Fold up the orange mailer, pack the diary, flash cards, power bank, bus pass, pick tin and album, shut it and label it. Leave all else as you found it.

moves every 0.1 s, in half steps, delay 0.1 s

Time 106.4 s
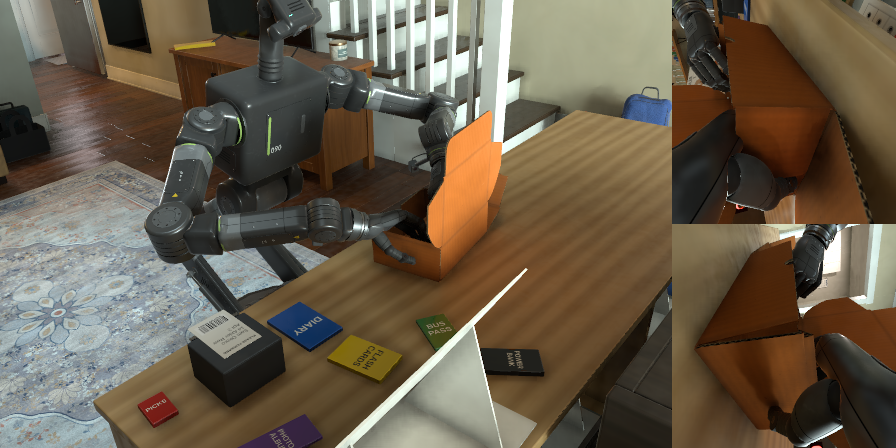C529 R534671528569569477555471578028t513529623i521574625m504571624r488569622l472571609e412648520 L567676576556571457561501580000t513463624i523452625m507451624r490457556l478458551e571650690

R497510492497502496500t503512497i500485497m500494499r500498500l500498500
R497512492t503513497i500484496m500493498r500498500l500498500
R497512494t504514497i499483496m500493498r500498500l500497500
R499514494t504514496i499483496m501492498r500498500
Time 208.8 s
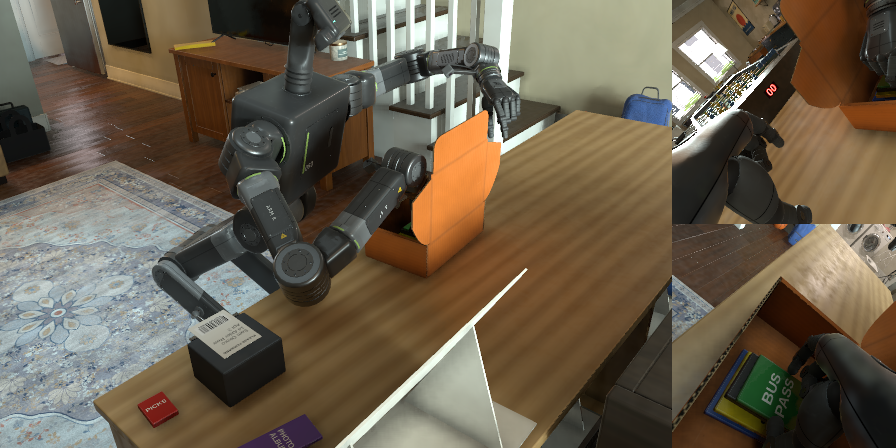C529 R544673558501600500565499576033t516514610i516579611m506545563r490543556l478542551e477656489 L596640614506594467484534593049t515497625i515410625m506456574r490460566l478461559e554623718

R498496500t500499501i500501501
R498486500t499499502i500502503
R498456498t500497505i500503505
R493428495t500494509i500503509m500499505r500498504l500498503
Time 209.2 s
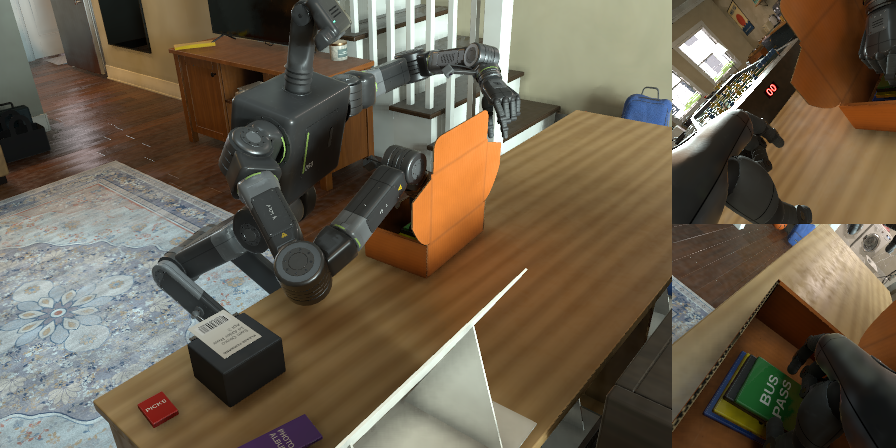C529 R544669558501600500565499576036t515513612i516582614m506545563r490543556l478542551e479655489 L596640614506594467484534593049t515497625i515410625m506456574r490460566l478461559e554623718

R473420477t500494508i500506508m500498507r500499504l500499503
R446434457500502500500m500498508r500498507l501498506
R416460430500504500500t499498502m500500506l501500504
R396482415502504502500t500499500m500501504r500500504l500500503
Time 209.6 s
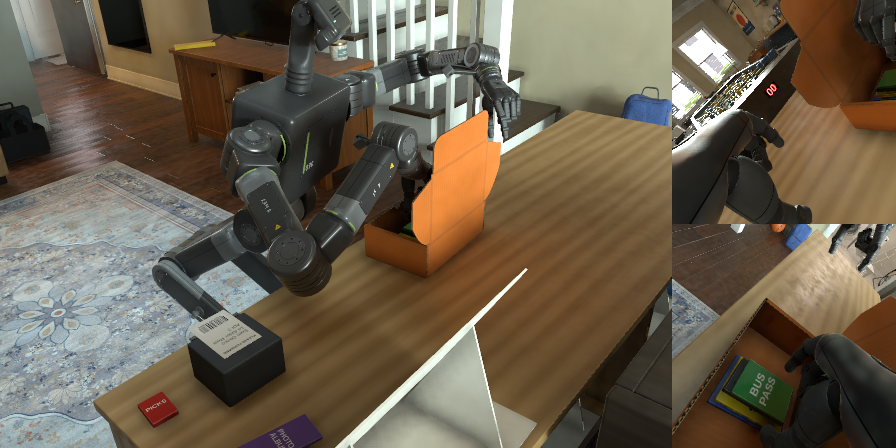C529 R535655550502600500566499575043t515507620i515588622m506543572r490540563l479540556e471647484 L596640614506594466484534593049t515497625i515410625m506456574r490460566l478461559e554623718

R387496406500504502500r500500502l500500502
R386500404500504502500r500500502
R391502406m500500501
R397504407500502502500r500500501l500500501
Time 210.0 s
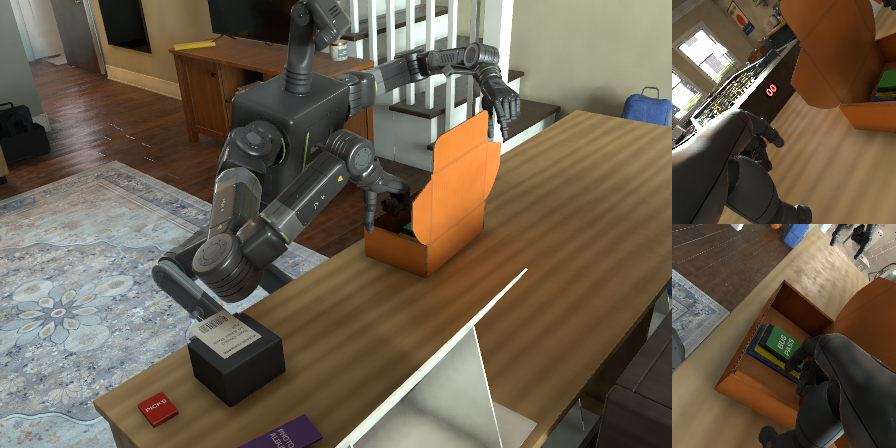C529 R515654534501600501568499573045t515506620i516588622m506544574r490540565l478540558e446644479 L596639614506594466484534593049t515497625i515410625m506456574r490460566l478461559e554623718

R404504412500502502500r500500501
R410502417500504500500l500499501e338346560
R415502421500504500500l501499501e369350576
R407502409500504500500e392380587
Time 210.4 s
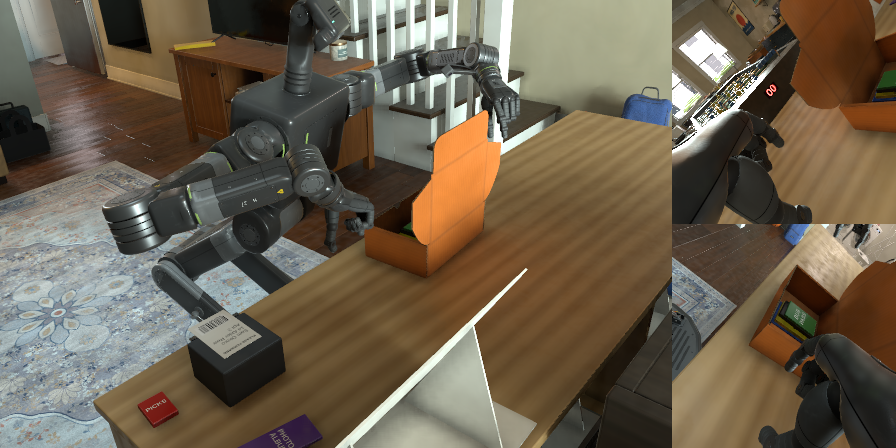C529 R495655514501600501570499572045t515506620i516588622m506544574r490540566l478539560e403613489 L596639614506594467484534593049t515497625i515410625m506456574r490460566l478461559e554623718

R400502402500504500500
R398502397
R395502393498504500500
R395504395498504502500
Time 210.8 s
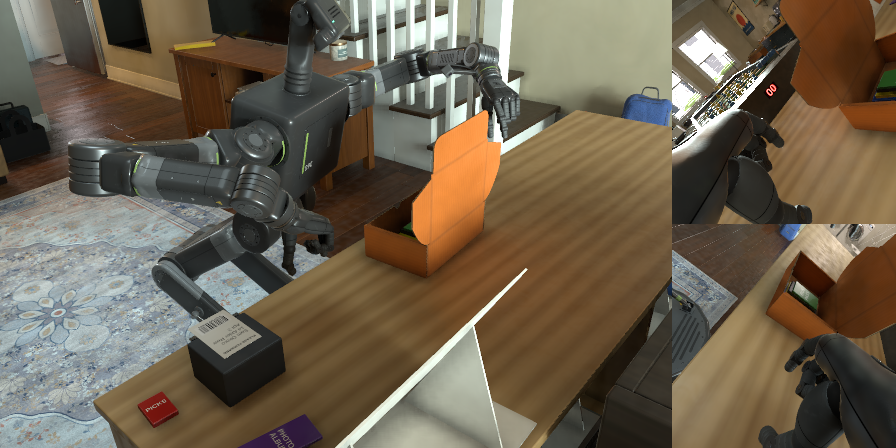C529 R478654497502600501571498570045t515506620i516588622m506544574r490540566l479539560e391602501 L596639614506594467484534593049t515497625i515410625m506456574r490460566l478461559e554623718

R395504395
R397504395500502502500
R397504395500502502500
R399504396499504504500
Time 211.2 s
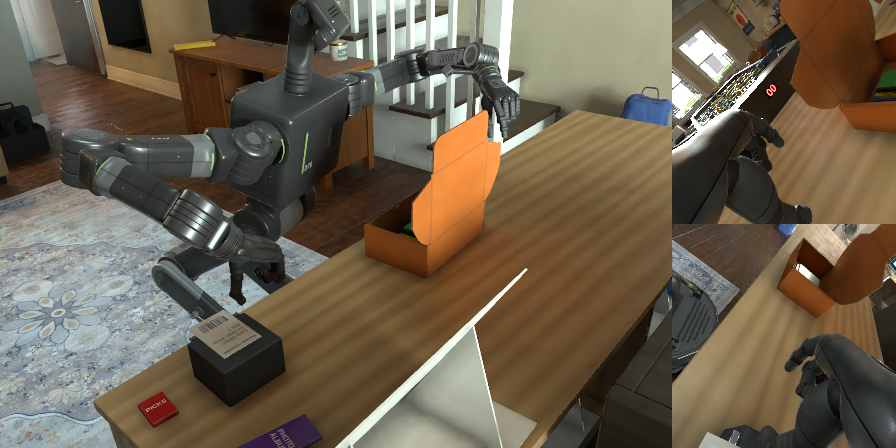C529 R457655476503600501573497568045t515506620i516588622m506544574r490540566l479539560e386601508 L596639614506594467485534593049t515497625i515410625m506456574r490460566l478461559e554623718

R397504395
R397504395499504504500e522512471
R398508399501504504500e531516460
R400518402503504506500
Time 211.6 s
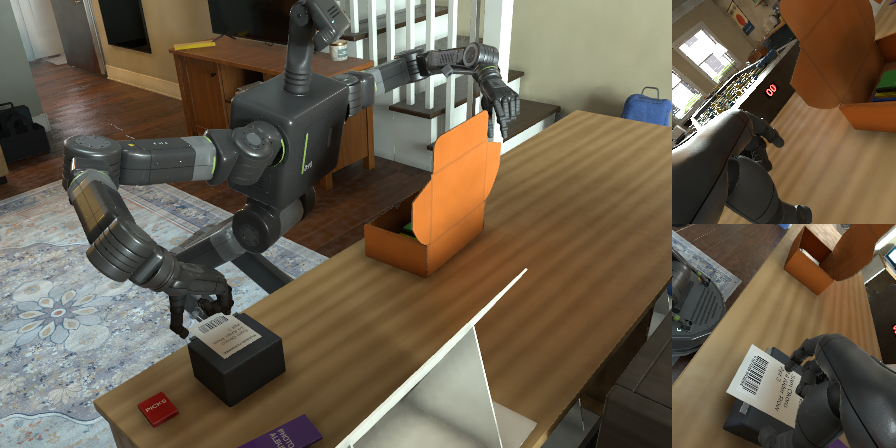C529 R436655455502600500576498565045t515506620i516588622m506544574r490540566l479539560e387603505 L595639614506594467485534593049t515497625i515410625m506456574r490460566l478461559e554623718

R410534413503502506500
R431558435505502507500e555538442
R454568458505502509500
R479550481
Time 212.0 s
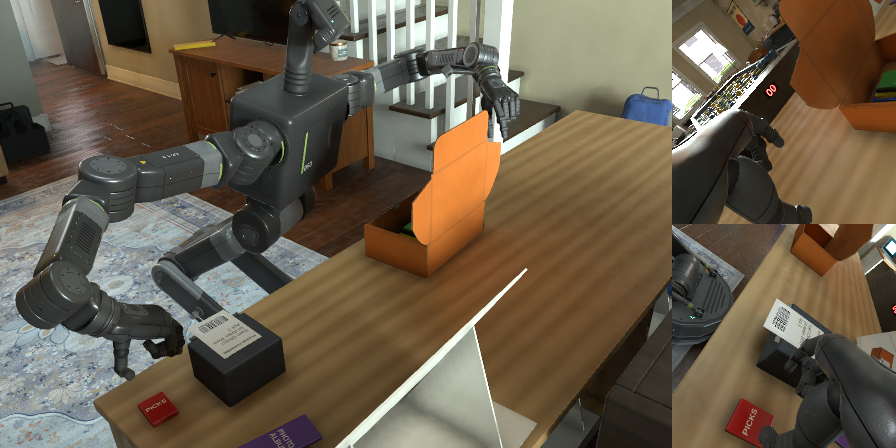C529 R419662439500600503577498563045t515506620i516588622m506544574r490540566l479539560e396610495 L595639614506594467485534593049t515497625i515410625m506456574r490460566l478461559e554623718

hold
hold
R501502504
Rt500501499i500499498
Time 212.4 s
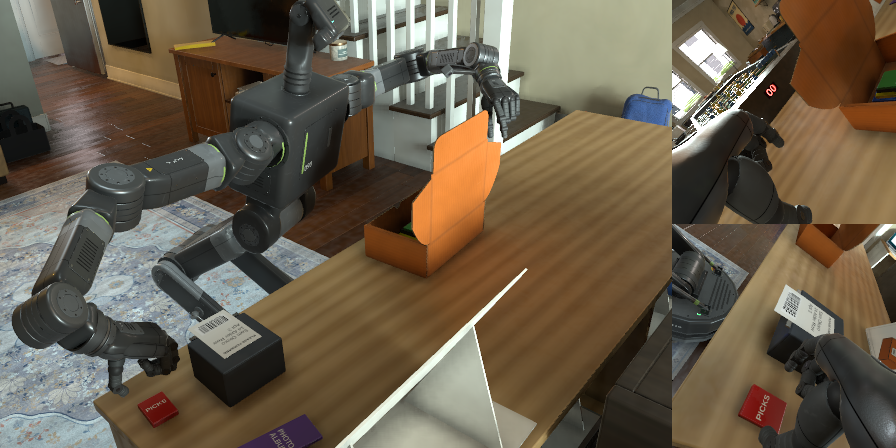C529 R417666437498600504578499563045t515506620i516588622m506544574r490540566l479539560e400613492 L595639614506594467485534593049t515497625i515410625m506456574r490460566l478461559e554623718

R501520496t500505493i500495492
R505544491t500506492
R505558491t499504496i499498498
R503554494t500504499i500496500m500500499r500500499l500500499
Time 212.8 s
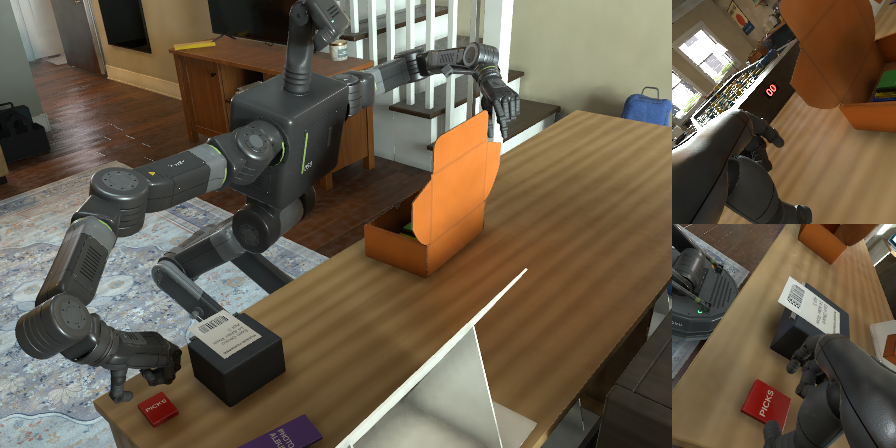C529 R418673436498600504577499563036t515512613i515583615m506544574r490540566l479539560e402616490 L595639614506594467485534593049t515497625i515410625m506456574r490460566l478461559e554623718

R500542498500500500500t500501500i500499500m499500500r499500500
R500532502t500504499i500496498m500500499r500500499
R500526502t500506499i500494498m500500497r500500497l500500498
R500526502t500508499i501492498l501500497
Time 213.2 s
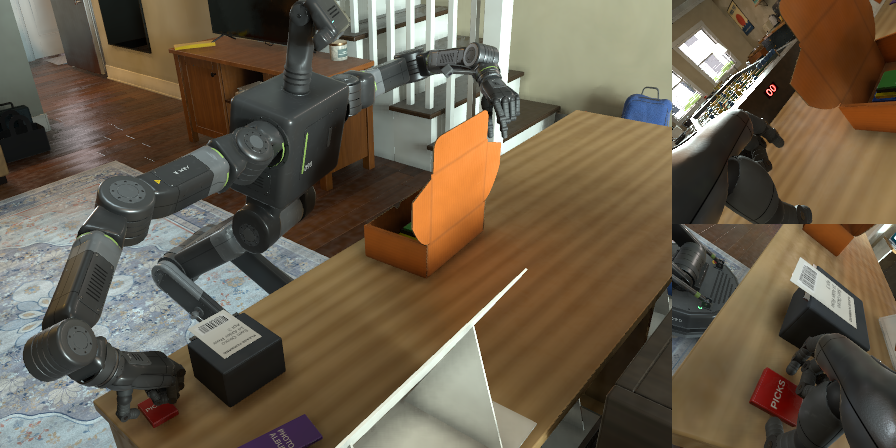C529 R418680435498600505577499563030t515516613i515578614m506544573r490540565l479539559e404618488 L595639614506594467485534593049t515497625i515410625m506456574r490460566l478461559e554623718

R500520502m500500497r500500497
Rt500493499i500507499m500500503r500500502l500500502
Rt500492499i499508499r500500502l500500502
Rt500491499i499508499
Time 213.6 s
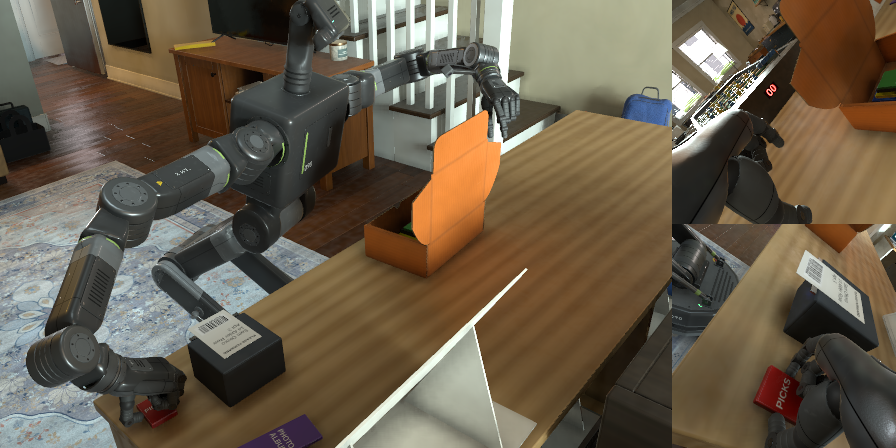C529 R418682436498600504578499563029t515517611i516578613m506543572r490540564l479539558e404619488 L596639614506594467484534593049t515497625i515410625m506456574r490460566l478461559e554623718

Rt500493500i499505499r500500502l500500501
R500506500t501503496i501497495
R500512502t501506496i501493496
R500516502t501507497i501493497
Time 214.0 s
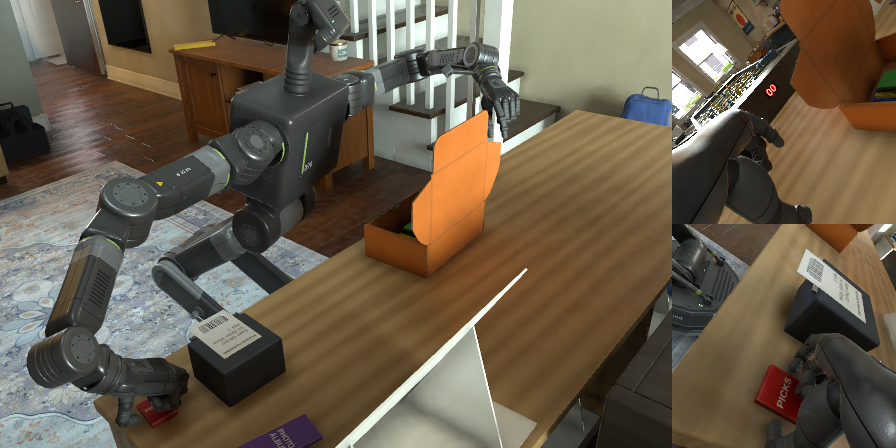C529 R418683435497600504578499563032t516515607i516579608m506544574r490540566l479539559e404619488 L595639614506594467485534593049t515497625i515410625m506456574r490460566l478461559e554623718

Rt501505499i501494500
Rt501505500i501495500
R502508502t500502500i500498500
Rt500503499i500498499m500500499r500500499
Rt500506499i500495499m500500497r500500497l500501498
Rt501508499i501493498l501500497
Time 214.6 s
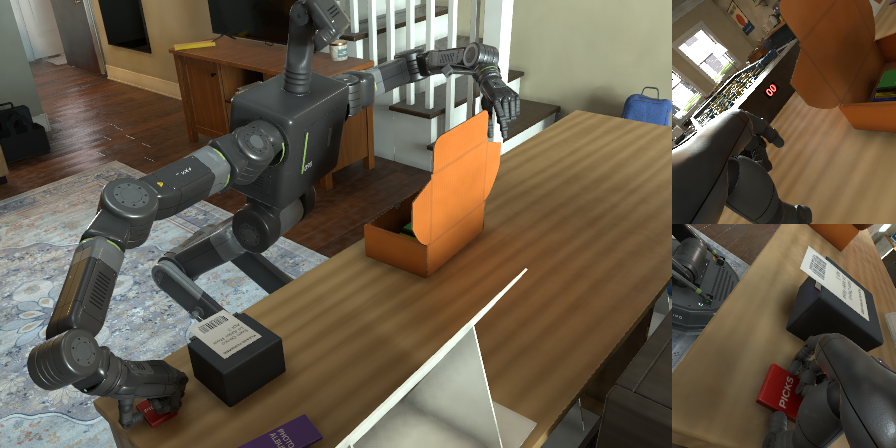C529 R418684436498600504578499563026t516519606i516575607m506544574r490540566l479539559e404619488 L595639614506594467485534593049t515497625i515410625m506456574r490460566l478461559e554623718

Rm500500497r500500497l501501497
R500502502t501508499i501492498m500500497r500500497l501501498
R500490502m500500497r500500497l500500498
R500474502m500500497r500500497l500500498
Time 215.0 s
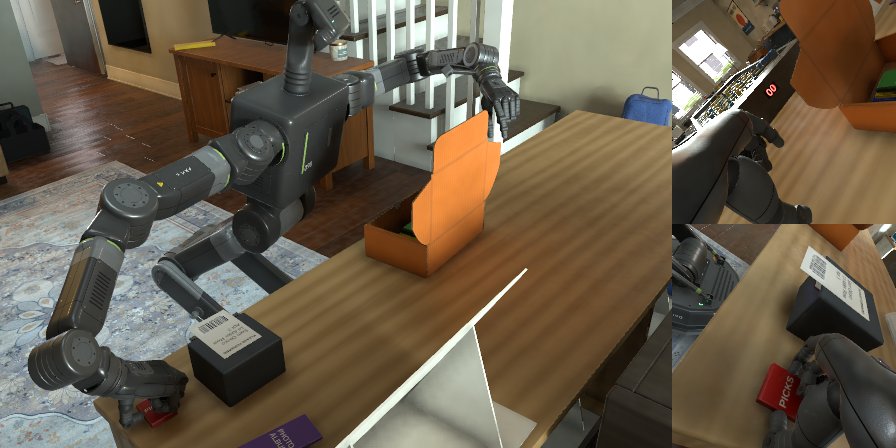C529 R418684436497600504578499563025t516519606i516574607m506544570r490540562l479540556e404619488 L595639614506594467485534593049t515497625i515410625m506456574r490460566l478461559e554623718

R500454502
R503434504t500508498m500500497r500500497l500501498
R505410507498500498500
R515400518497498496500m500500497r500501498l500501498
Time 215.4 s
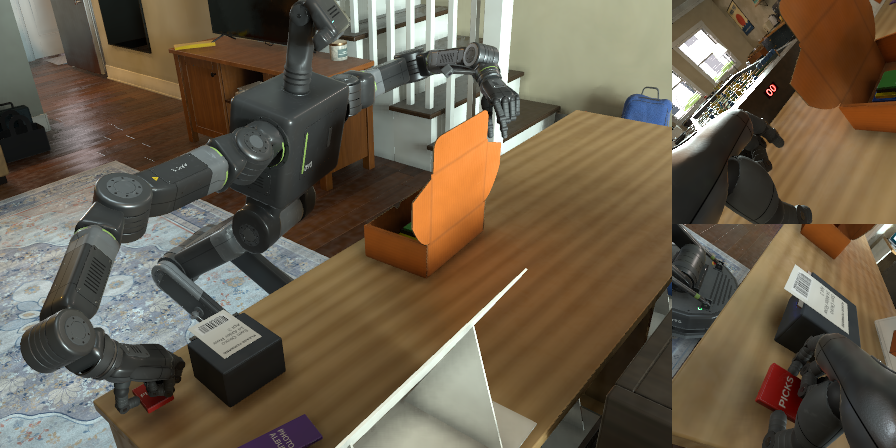C529 R418673436498600504577499563025t516519606i516575607m506544566r491540559l479540553e402617489 L595639614506594467485534593049t515497625i515410625m506456574r490460566l478461559e554623718

R534406544495498495500
R556426569495496495500
R577454593496496497500m500501498r499501499l500501499
R593482607498496498500
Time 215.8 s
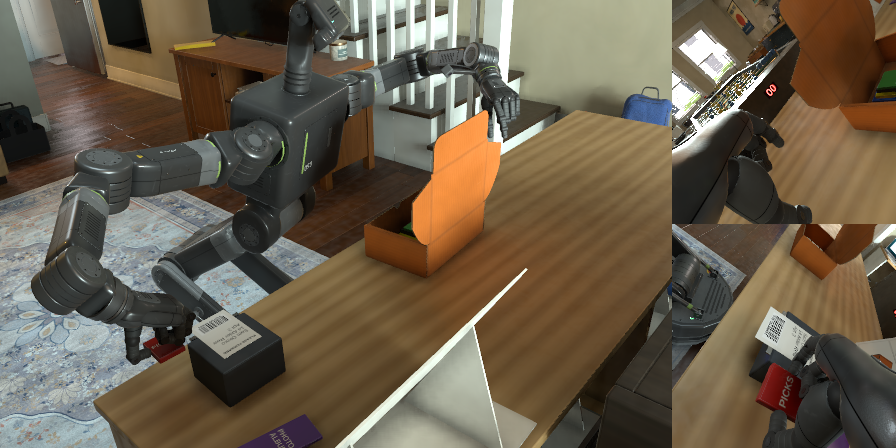C529 R428655447500600500576500565025t516519606i516575607m506544564r490541557l478541552e391605501 L595639614506594467485534593049t515497625i515410625m506456574r490460566l478461559e554623718

R602500612502496498500
R608502613502496498500r500502499e479474537
R607502609502496498500e489478524
R607502609502496498500
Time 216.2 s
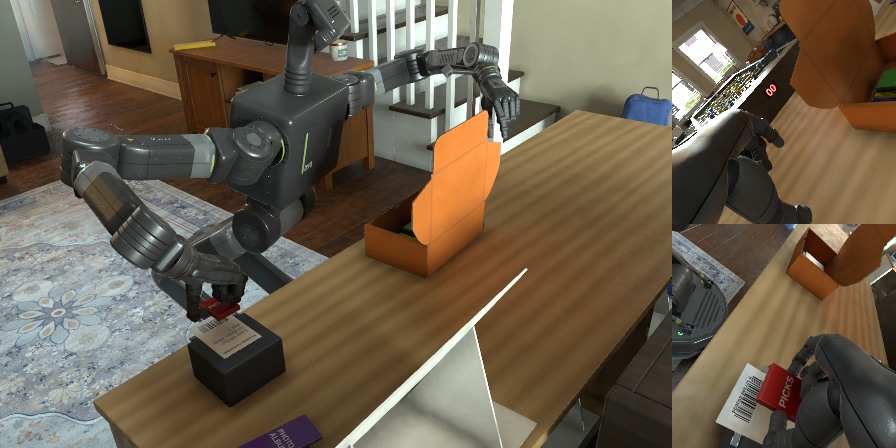C529 R449655469500600500574500568025t516519606i516575607m506545562r490543556l478542551e386599509 L595639614506594467485534593049t515497625i515410625m506456574r490460566l478461559e554623718

R609502609502496498500
R609504609502496498500
R611504608502496498500
R611502606
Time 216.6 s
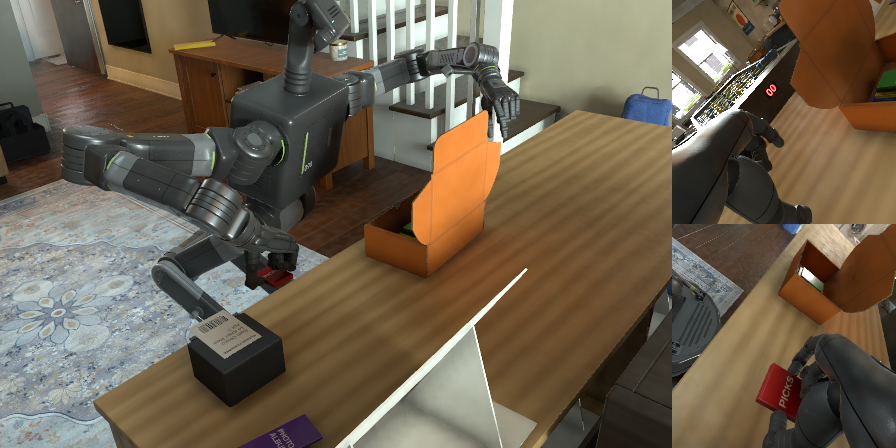C529 R467655488500600500572500570025t516519606i516575607m506545562r490543556l478542551e387599508 L595639614506594467485534593049t515497625i515410625m506456574r490460566l478461559e554623718

R611502606502496498500e547522443
R608502603
R597504592502496498500
R581504576
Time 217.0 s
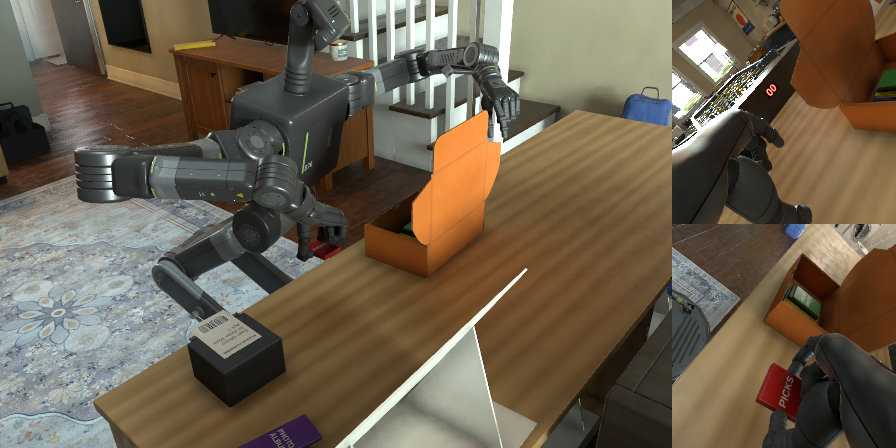C529 R489654508499600500570501571025t516519606i516575607m506545562r490543556l478542551e396604497 L596639614506594467484534593049t515497625i515410625m506456574r490460566l478461559e554623718

R571504567502498498500
R571502565501498496500e619648438
R575502567e645642453
R580500574502498498500e663612468
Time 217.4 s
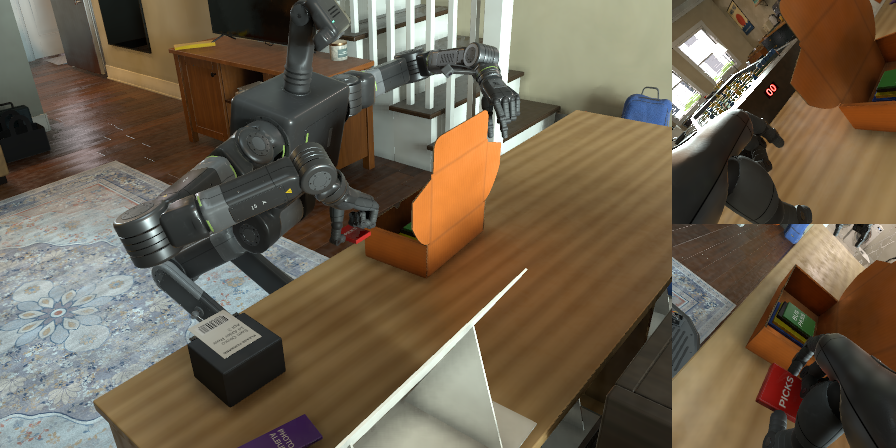C529 R503655522501600500569499573025t516519606i516575607m506545562r490543556l478542551e414627483 L596639614506594467485534593049t515497625i515410625m506456574r490460566l478461559e554623718

R587500579500496500500e676580485
R594502584e678554501
R598502586500496498500
R596504586
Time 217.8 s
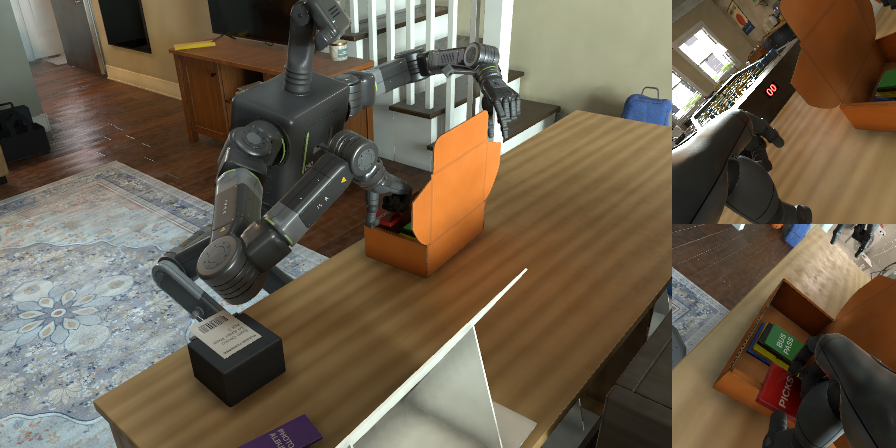C529 R522655537500600500567500574025t516519606i516575607m506545562r490543556l478542551e448645479 L596639614506594467484534593049t515497625i515410625m506456574r490460566l478461559e554623718

R596506584500496498500
R590514583500496498500
R567542564
R538568541502498498500
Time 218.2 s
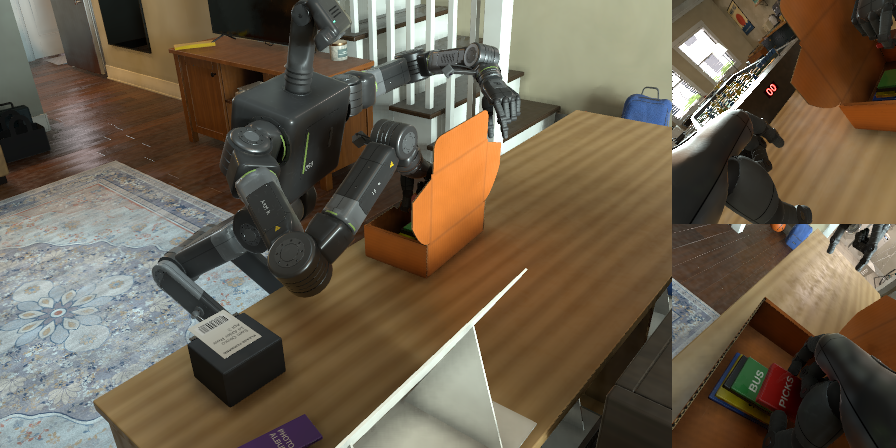C529 R540656554500600500565500576025t516519606i516575607m506545562r490543556l478542551e477649486 L596640614506594467484534593049t515497625i515410625m506456574r490460566l478461559e554623718

R515572518
R503558504
R498544498
R496534499
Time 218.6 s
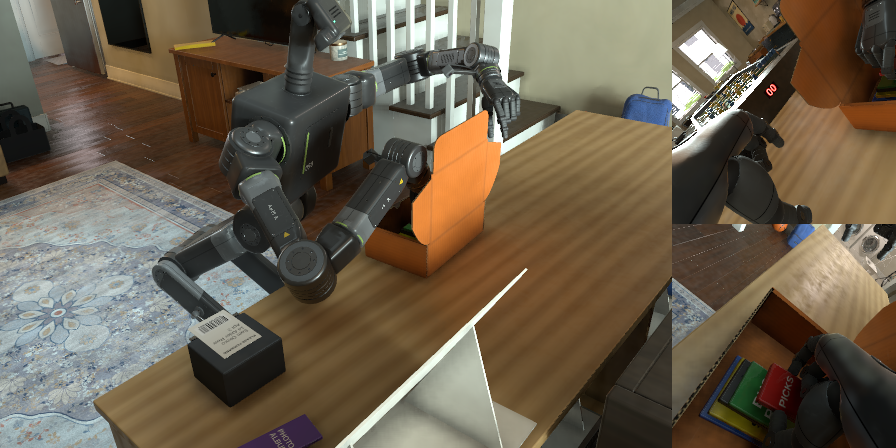C529 R544669558501600501565499576025t516519606i516575607m506545562r490543556l478542551e479656490 L596639614506594467485534593049t515497625i515410625m506456574r490460566l478461559e554623718

R496520499
hold
hold
Rt500506499i501494499
R498500500t500502500i500498500
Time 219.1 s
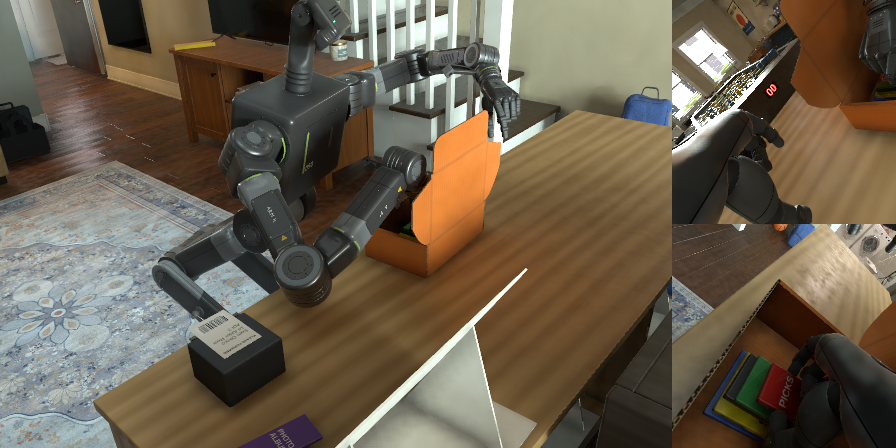C529 R544672558501600501565499576025t516519606i516575607m506545562r490543556l478542551e477658490 L596640614506594467484534593049t515497625i515410625m506456574r490460566l478461559e554623718

R498496500t500499500i500501500
R498486500t499499500
R498456498t499498500i500502499
R496428497500502500500t499497501i500502500
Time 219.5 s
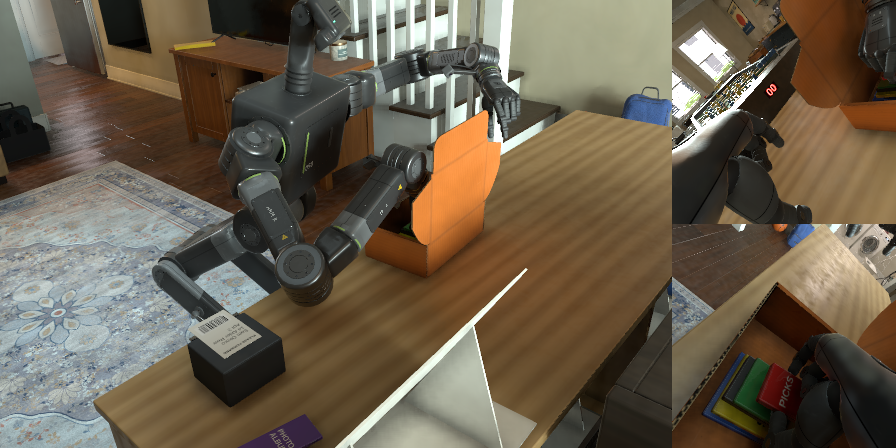C529 R544670558501600501565499576027t516518607i516576607m506545562r490543556l478542551e478657490 L596640614506594467484534593049t515497625i515410625m506456574r490460566l478461559e554623718

R484424484500516500500t500494506i499506506m500500502r500499501l500499501
R468438468500530502500t500490512i499509513m500499506r500499502l500500503
R437458434500540500500m500498507r500498506l500499504
R413478409500544500500m500499507r500499504l501498506
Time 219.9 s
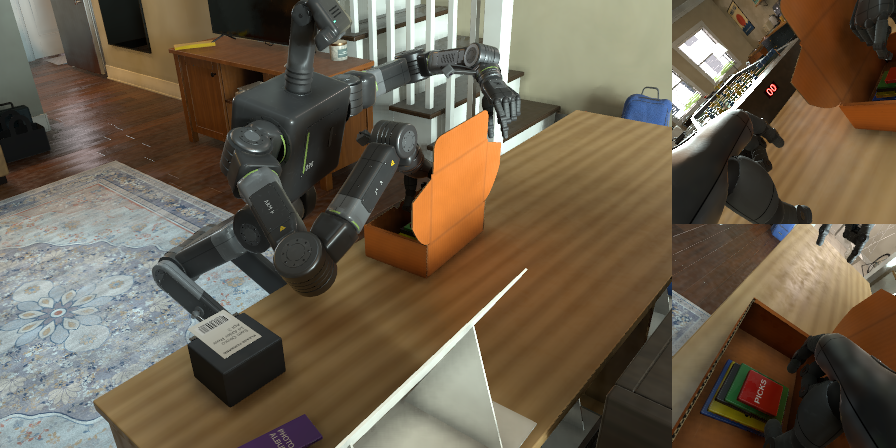C529 R540656553501600501574499567040t515510616i515585617m506544566r490542558l478542553e479650487 L596640614506594466484534593049t515497625i515410625m506456574r490460566l478461559e554623718

R399492392500542500500t499499501m500500506r500499507
R401496390500540502500r500499505l500500502
R407498391500538502500r500499503l500500502
R413500394500536502500m500500501r500500501e303416506
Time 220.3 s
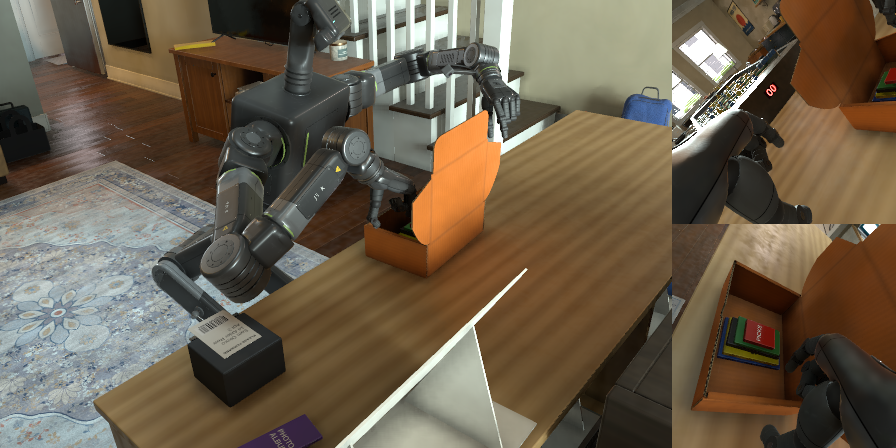C529 R521653532502600500590498543043t515507619i515586620m506543573r490540565l478540558e449644479 L596639614506594466485534593049t515497625i515410625m506456574r490460566l478461559e554623718

R422502395500536500500t501500500r500500501l501499502e310388531
R435502404498536500500e337368550
R440502401498538502500e368356568
R443502387500542502500e391368579
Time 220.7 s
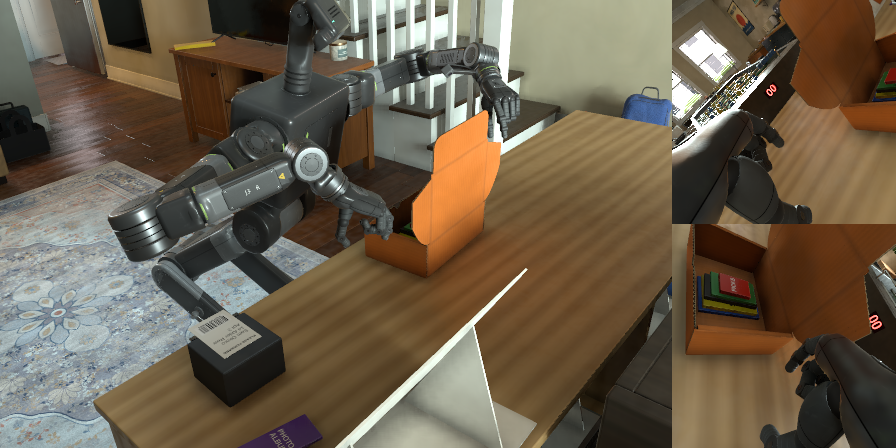C529 R505653510501600500599499516042t515507619i515586620m506543574r490540566l479539560e406616487 L596639614506594467484534593049t515497625i515410625m506456574r490460566l478461559e554623718

R441502373500546500500e415400578
R442502364500548498500e442436564
R445502360498550500500
R447502360498550500500
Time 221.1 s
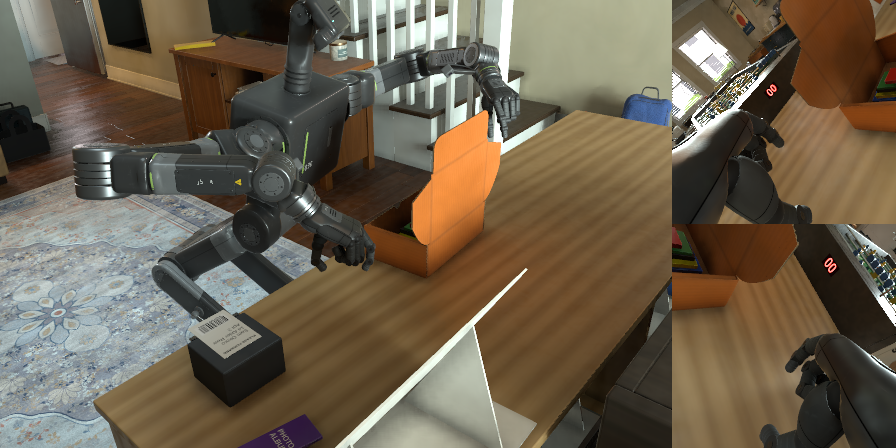C529 R495653487501600500599499487042t515507619i515586620m506543574r490540566l479539560e395603498 L596639614506594466484534593049t515497625i515410625m506456574r490460566l478461559e554622718

R449504359498548500500
R449504361500548500500
R448506364500548502500
R446512364500550500500
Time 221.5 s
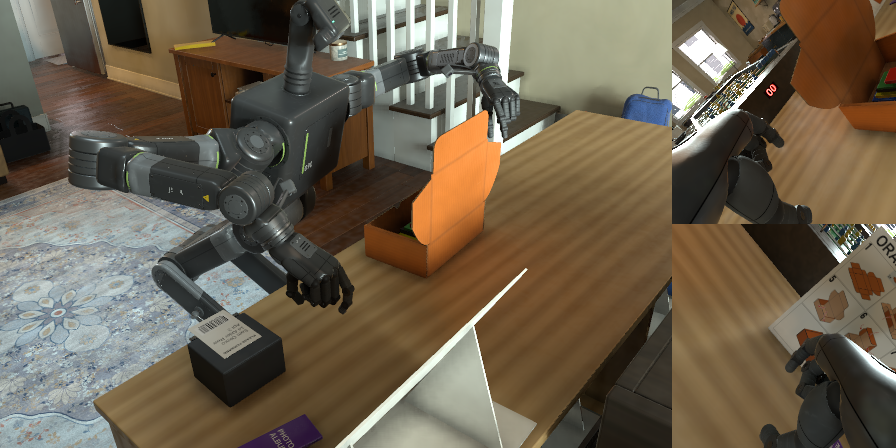C529 R485653459501600500589499455042t515507619i515586620m506543574r490540566l479539560e392599502 L596639614506594467485534593049t515497625i515410625m506456574r490460566l478461559e554623718

R444522366502550498500
R444534368502550498500
R447542372502550498500
R453546385502546498500
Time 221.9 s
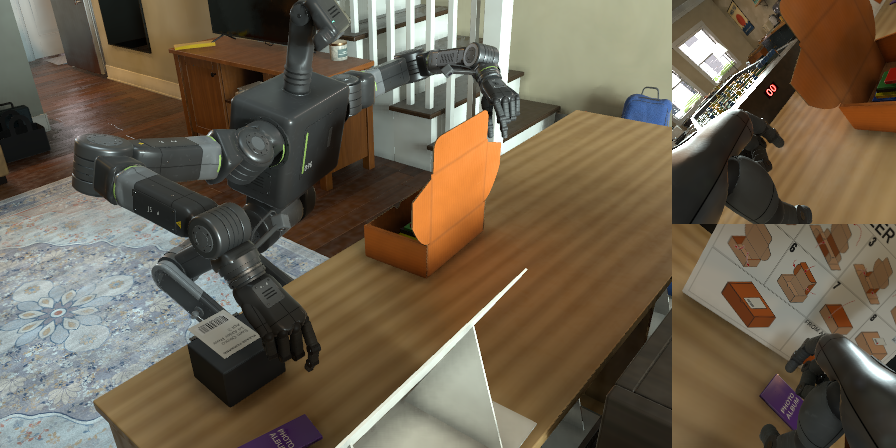C529 R474658432503600501569499428042t515507619i515586620m506543574r490540566l479539560e395600499 L596639614506594467485534593049t515497625i515410625m506456574r490460566l478461559e554623718

R459544405502538498500
R477530445502522498500
R493514481
R502502500498502500500
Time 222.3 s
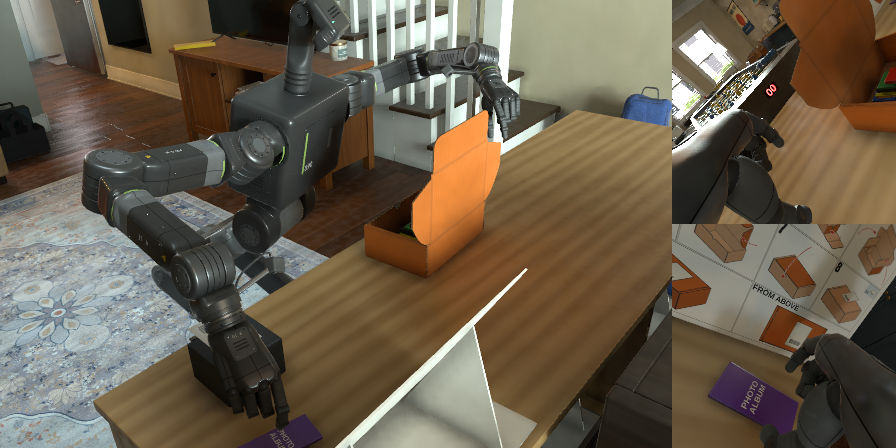C529 R467664416505600502552499415042t515507619i515586620m506543574r490540566l479539560e400606493 L596639614506594467485534593049t515497625i515410625m506456574r490460566l478461559e554623718

R503500504
hold
R500502502
hold
hold
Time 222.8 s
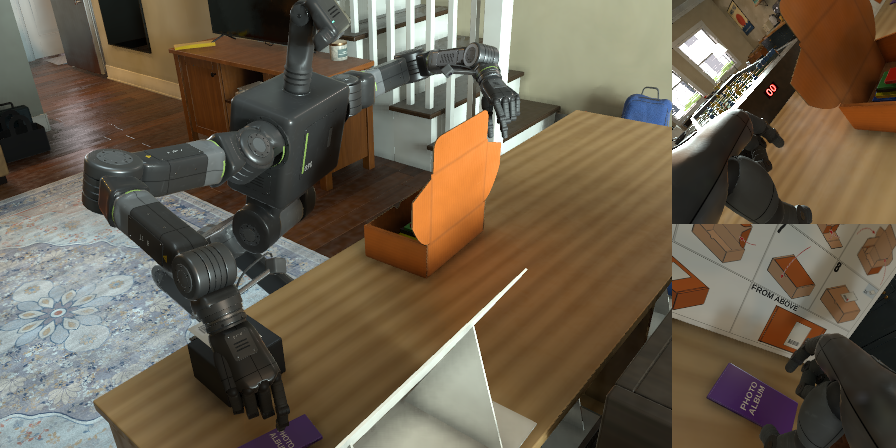C529 R467664416505600501552499414042t515507619i515586620m506543574r490540566l479539560e400606493 L596639614506594467484534593049t515497625i515410625m506456574r490460566l478461559e554623718

R503502504
hold
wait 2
R502526498
R505550493500498500500
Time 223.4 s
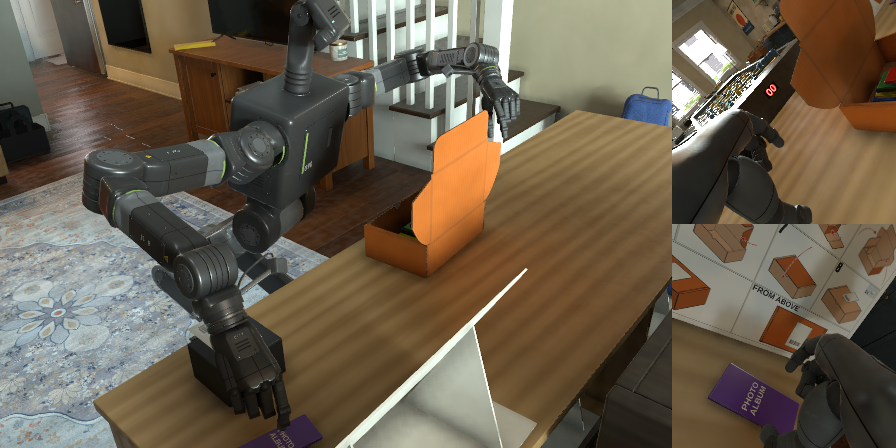C529 R468665416505600501552499414042t515507619i515586620m506543574r490540566l479539560e400606493 L596639614506594467485534593049t515497625i515410625m506456574r490460566l478461559e554623718

R505560493
R503550496
R500538500
R498530502
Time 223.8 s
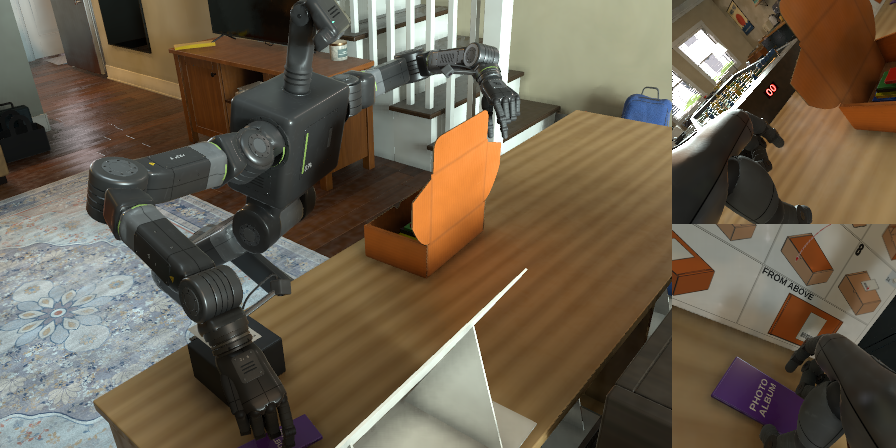C529 R469674415505600502552499415042t515507619i515586620m506543574r490540566l479539560e402610491 L596639614506594467485534593049t515497625i515410625m506456574r490460566l478461559e554623718

R498526502
R500524502
R500516502
hold
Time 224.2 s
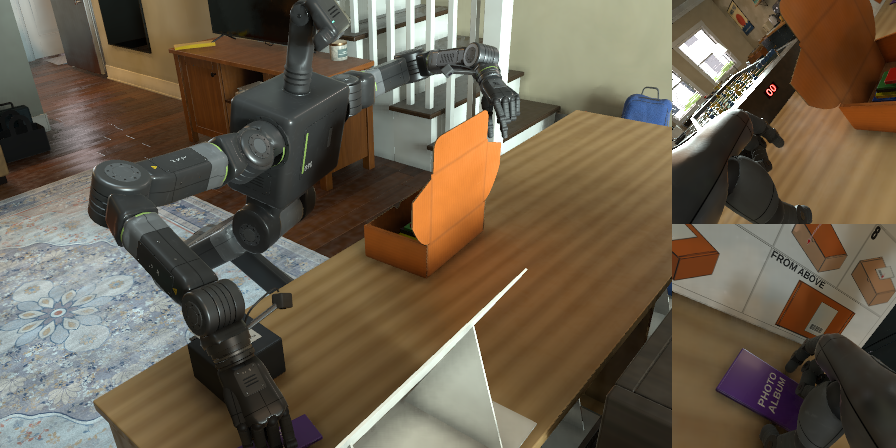C529 R469680415505600501552499415043t515507618i515586620m506543574r490540566l479539560e403611490 L596639614506594467485534593049t515497625i515410625m506456574r490460566l478461559e554623718

hold
Rt500499501
hold
R500510502t500504494i500495493
R500518502t500505492
R500522500t500505492i500496492
